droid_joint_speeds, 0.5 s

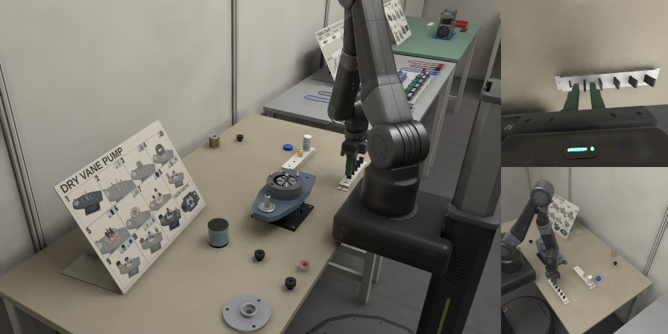R joints 40 43 125 1 12 -40, 239 -232 46, 0 0 -100, 0 -100 0, 20. Torso joints 525. Base. Camera -133 1116 799, 43 -76 -48, -87 -50 1

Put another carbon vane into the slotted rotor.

[0.00, 0.00, 0.00, 0.00, 0.01, 0.00, 1.00, 0.000, 0.000, 0.000, 0.000]
